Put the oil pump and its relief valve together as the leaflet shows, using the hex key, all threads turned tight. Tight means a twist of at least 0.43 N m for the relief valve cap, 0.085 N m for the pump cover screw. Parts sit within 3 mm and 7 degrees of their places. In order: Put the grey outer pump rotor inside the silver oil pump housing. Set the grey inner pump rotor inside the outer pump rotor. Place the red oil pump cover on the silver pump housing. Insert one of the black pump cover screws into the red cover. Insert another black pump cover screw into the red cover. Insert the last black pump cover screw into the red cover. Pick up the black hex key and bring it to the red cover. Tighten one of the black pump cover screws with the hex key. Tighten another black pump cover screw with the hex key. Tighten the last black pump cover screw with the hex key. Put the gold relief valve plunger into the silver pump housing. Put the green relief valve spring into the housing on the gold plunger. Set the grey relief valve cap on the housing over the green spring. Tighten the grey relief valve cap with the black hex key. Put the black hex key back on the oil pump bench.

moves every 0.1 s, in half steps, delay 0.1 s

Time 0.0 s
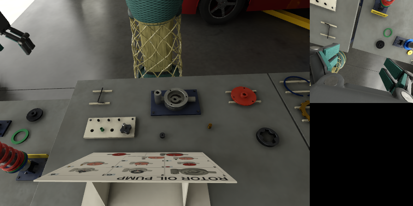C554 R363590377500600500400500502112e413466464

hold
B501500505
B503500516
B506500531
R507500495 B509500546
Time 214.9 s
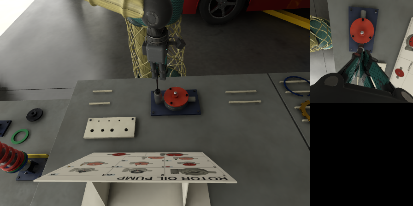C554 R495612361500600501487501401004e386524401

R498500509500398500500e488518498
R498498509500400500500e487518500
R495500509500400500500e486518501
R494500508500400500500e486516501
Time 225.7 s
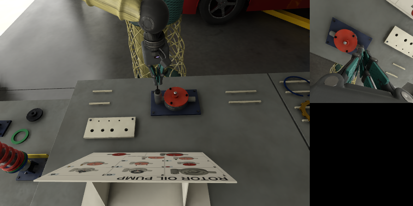C554 R493614359501600501401501483004e387520403

R492502504500604503500
R492502504502604501500e505476509
R492502507500602500500e505478509
R495502509500596500500e508476509
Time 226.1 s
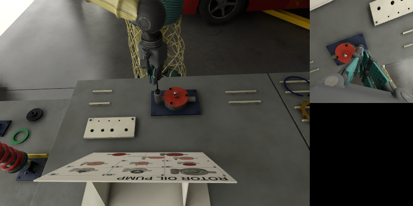C554 R491614360501600501426500567004e388515405

R498502506500580500500e509478508
R501502506502558501500
R502502504502530501500
R502502501500510500500
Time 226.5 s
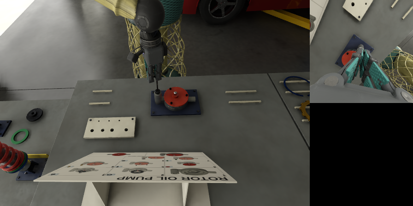C554 R490614361500600501470499595004e390510407

hold
hold
R502498501500492500500
R503494500500482500500e494508498
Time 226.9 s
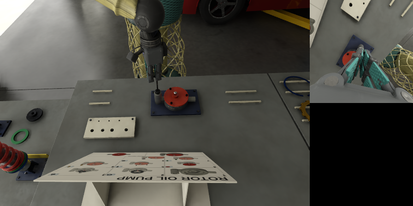C554 R490614361500600501472499596004e390509407

R503490497500462500500
R503490497500440500500e488518496
R504496495500420500500e489526491
R508498493500406500500
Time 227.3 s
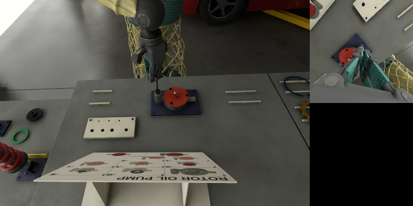C554 R490612360500600501446499584004e388511406

R509498495501402498500e495524491
R510498498500400500500e493528489
R508500499498398499500e495526491
R510500500500398500500
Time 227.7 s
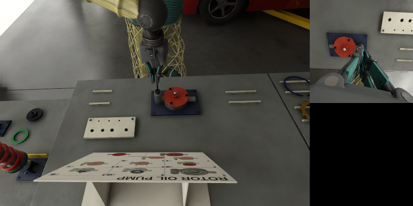C554 R492612359500600501401500516004e387517404

R509500502500400500500e496520492
R512498504500400500500e495524491
R508500506500398500500e496522492
R507500508500396500500e494518495
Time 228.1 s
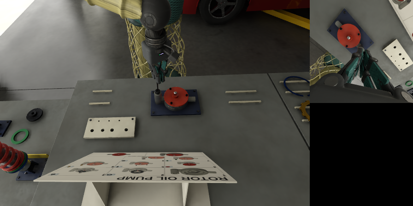C554 R494612360500600501419501442004e387521402

R507500508501396498500e494518495
R505500509500396500500e494518495
R504500511500398500500e495518496
R501500511500398500500e491518498
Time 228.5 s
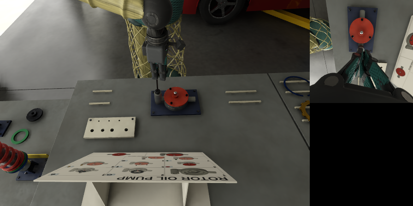C554 R495612361500600501484501401004e386526401

R500500510500398500500e491518498
R498498509501398498500e489514501
R495498509500400500500e489516501
R494500508500398500500e489516501
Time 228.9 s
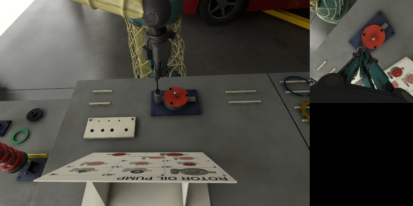C554 R495612363500600501559501419004e384529401

R493500505500398500500e489516501
R493500505500400500500e485516503
R492498504500400500500e487516503
R492500501500400500500e489516501
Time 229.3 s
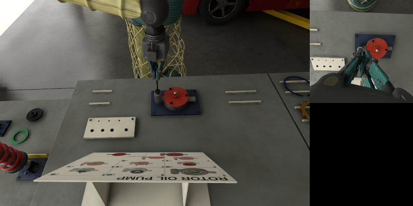C554 R493612364500600501599500484004e381533401

R493500499500400500500
R494498498500402500500
R494500498500406500500e492516501
R495500496500416500500
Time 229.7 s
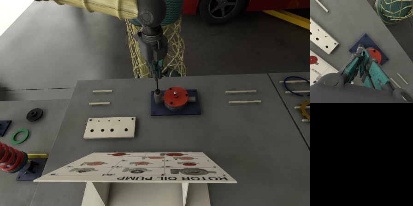C554 R491612364500600501583500556004e379535401

R498504496500446500500
R501504498500478500500
R502504501
R502504501
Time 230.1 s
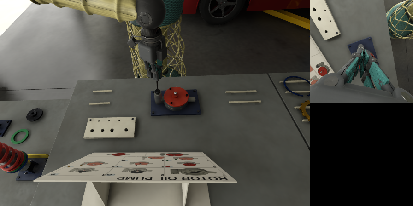C554 R491613363500600501560499580004e378537401

R502506501500510500500
R502506501500520500500
R505502504500548500500e500500500
R505502507500580500500
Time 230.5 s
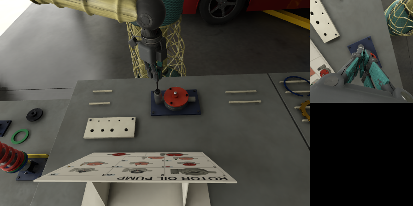C554 R491614364500600501569499572004e379537401

R508502506500596500500e506492499
R509502505500600500500e510488498
R510502503500600500500e511490496
R510502500500600500500e514488496
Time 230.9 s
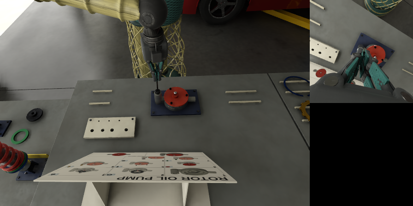C554 R492614364500600501598500518004e380535401

R510502498500600500500e513486497
R508502496500600500500e513486497
R508502496500598500500e513486497
R508502493500600500500e513486497
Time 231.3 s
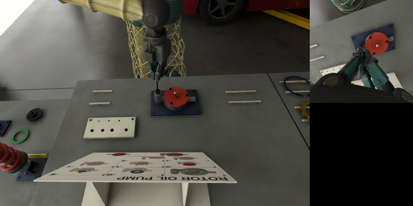C554 R494614364500600501578500437004e382532400

R506502492500602500500e511486499
R503502493500602500500e510484500
R502502491500604500500e507486501
R500502490500604500500e506484502
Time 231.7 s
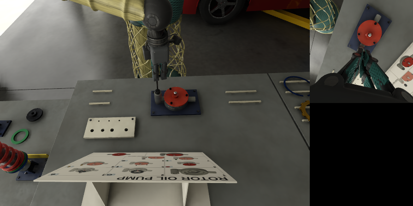C554 R495614362500600501511501401004e385529400

R499502492500604500500e507482503
R496502492500604500500
R495502493500606500500e505484504
R495502493499606502500e502486504
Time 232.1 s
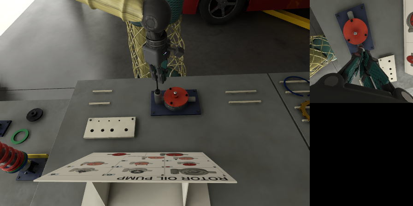C554 R495614360501600501436501423004e386525401

R494502495500606500500e503484505
R493502497500604500500e502482507
R490502500500604500500e501482508
R492502501500604500500e502480510
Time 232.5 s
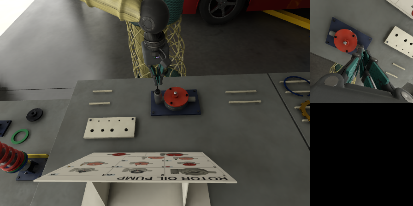C554 R493614359501600501401501483004e387521402

R490502502500602500500e502480510
R492502504502602501500e504478508
R495502506500600503500e507476508
R497502507500598503500e509474508
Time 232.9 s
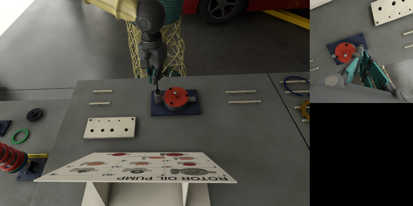C554 R491614360501600501424500565004e387517405

R497502507500582500500e508478509
R499502507500560500500e505482507
R499502504500532500500
R502502501500510500500
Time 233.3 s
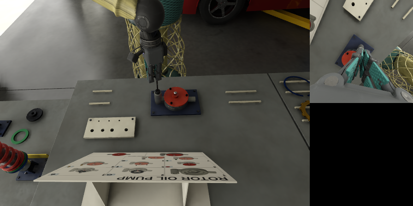C554 R490614361500600500470500595004e388512406

hold
hold
R503498500500494500500
R503494500500484500500
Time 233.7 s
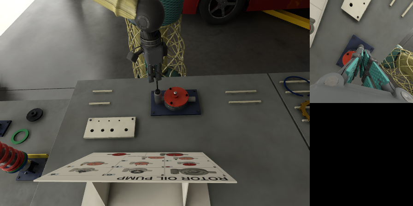C554 R490614361500600501471500596004e388511406

R503490497500460500500
R504490495500438500500e491518495
R505494494500418500500e489528491
R505498494500404500500e492526491
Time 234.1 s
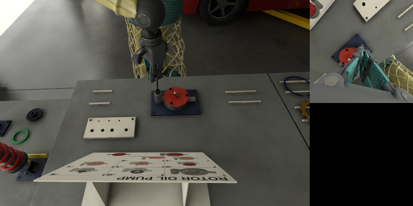C554 R491612360500600501439500579004e388513406

R507500495500400500500e495524491
R510498498500398500500e499524489
R511500499500398500500e499522489
R510500500500398500500e500520490
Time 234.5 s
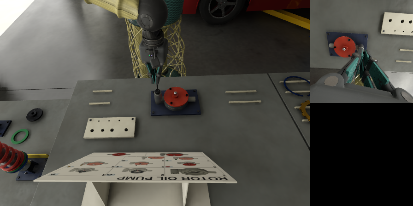C554 R492612359500600501401500513004e387519404

R510500503500398500500e499520492
R509498505500396500500e498518493
R508500506500396500500e498518493
R509498508501398498500e497518495
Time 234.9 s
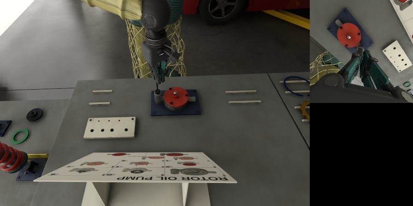C554 R494612360500600501421501439004e386523402

R507500508500398500500e497518495
R502500510500398500500e493516497
R501500511500398500500e491516498
R501500511500398500500e491516498
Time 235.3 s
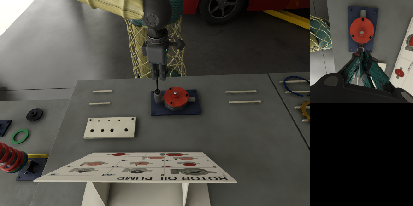C554 R495612361500600501478501403004e385527401

R500498510500398500500e490516500
R498498509500398500500e490516500
R495500509501398498500e489518501
R495500506501398498500e489516501
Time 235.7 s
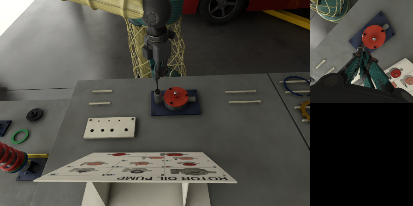C554 R495612363500600501561501421004e383530400

R493500505500396500500e489516501
R493500505500398500500e489516501
R492500504500400500500e487516503
R492498501500402500500e490514502
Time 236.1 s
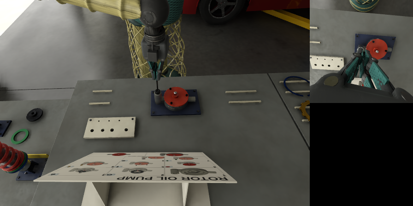C554 R493612364500600501599500488004e381534401

R493498499500402500500
R494500498500402500500
R494500498500410500500e492514501
R495502496500422500500
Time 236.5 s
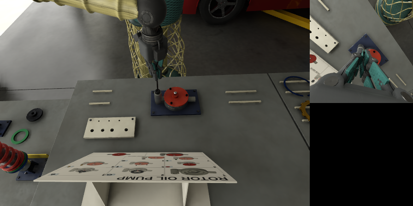C554 R491612364500600501586499551004e379536401

R498504496500448500500
R501504498
R502504501
R502506501
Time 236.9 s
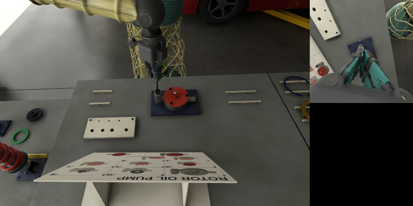C554 R491613363500600501560499580004e378538401

R502506501500512500500
R502504504500528500500
R503502505500554500500e500500500
R506502505500580500500
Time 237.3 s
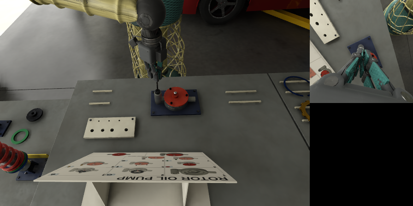C554 R491614364500600501571499570004e379538401

R509502505500596500500e507492498
R509502505500600500500e507492498
R509502502500600500500e510488498
R510502500500598500500e510486498
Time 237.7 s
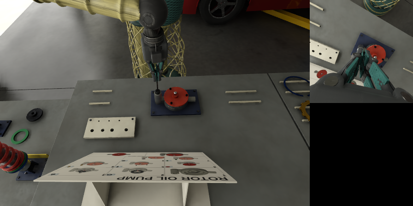C554 R492614364500600501600500506004e380536401

R511502499500600500500e513486497
R510502498500600500500e513486497
R508502496500600500500e510488498
R507502495500600500500e508488499
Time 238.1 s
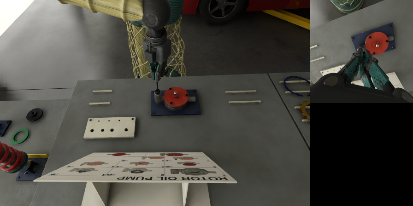C554 R494614364500600501577500436004e382533400

R506502492501604498500e511486499
R505502491501604498500e510484500
R502502491500604500500e510484500
R501502493500604500500e507488501
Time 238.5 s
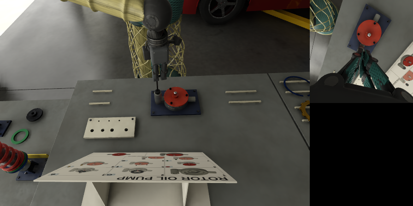C554 R495614362500600501518501402004e385529400

R499502492500606500500
R496502492500604500500e505484504
R495502493500602500500e502488504
R494502495500604500500e503486505
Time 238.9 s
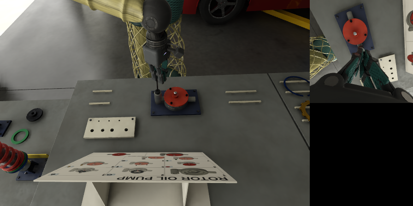C554 R495614360501600501435501424004e386526401

R493502497500606500500e503484505
R493502497502604501500e503484505
R493502499502602501500e502482507
R493502502499596502500
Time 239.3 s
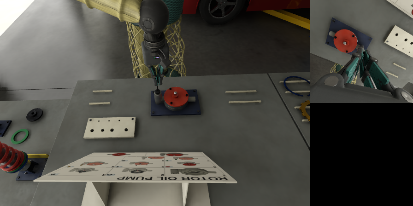C554 R493614359501600501400501494004e386522402

R493502505499582502500e499484507
R495502503500566500500e499492504
R496502502501548498500
R499502502501532498500
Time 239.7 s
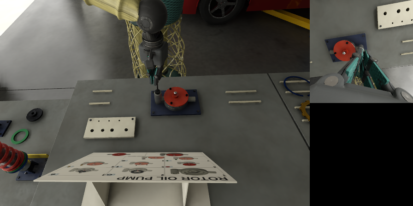C554 R491614360500600500412500547004e387519404

hold
R502502501500508500500
hold
hold
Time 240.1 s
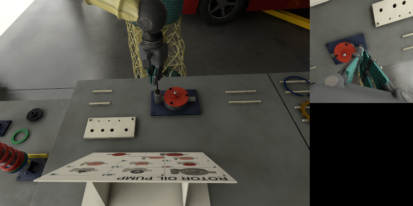C554 R491614360500600501416499554004e387517404

R500502500503500497500
R500502497504494495500
R499502494507486495500
R501502493508480496500
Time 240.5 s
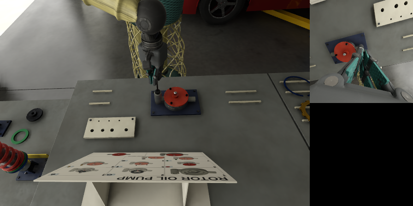C554 R491614359501600502414500551004e387518404

R501500493505480497500e494518495
R501500496503484497500
hold
R500500500500496500500
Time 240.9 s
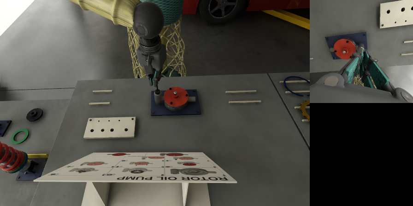C554 R491614358503600507408500540004e385521403

hold
hold
R500500500500500500524
hold
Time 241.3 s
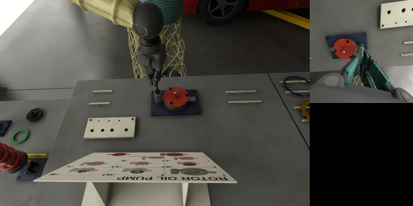C554 R491614358503600507408500539004e385522403

R502500501
hold
R502498501
R502490501
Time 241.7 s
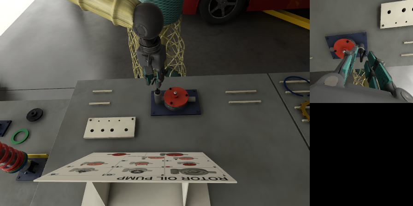C554 R491614358503600508408500539030e385522403

R502480501
R503468500499504504500
R507460498501512511500
R518466497505530522500e563458486
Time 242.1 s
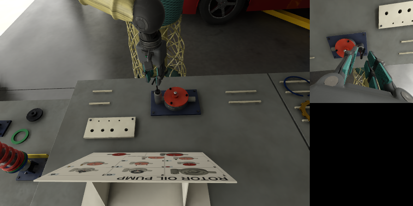C554 R491609358501600507409498541030e386519404

R528476491508546535500e600448475
R533486488507554545500e632444471
R536490488504560552500e650448470
R536494491499562556500e657458475
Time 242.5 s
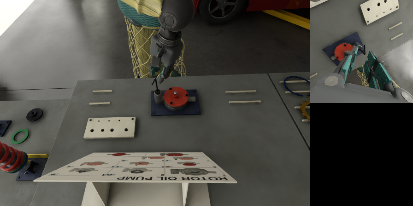C554 R496605356482597515428476565030e406509399

R533498491492560558500e659470482
R528510491488556560500e656486485
R524524496484554561500e655504487
R518538497480550563500e651518489
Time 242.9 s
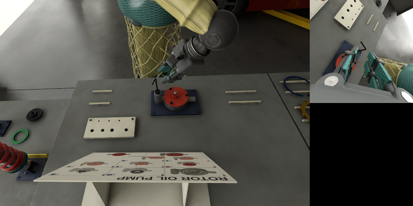C554 R503605354448580528487460590030e440502395

R513546500475544562500e644532491
R509546502473536558500e626540494
R503546505476528552500
R495542509485518534500e580528503
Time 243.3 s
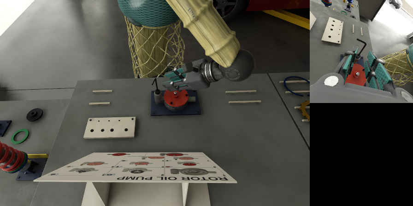C554 R506615353426557536531481593030e470509393

R488538511492508516500e556510510
R486530511e537500512
R490522510e524498509
R492514504500500500500e519496508
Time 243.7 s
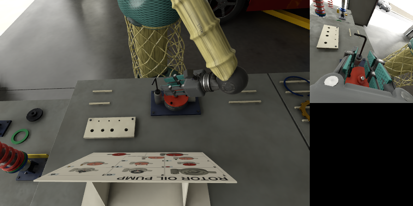C554 R503623356422549538539490592030e484513394

R494508501e516494508
Re509496505
hold
hold
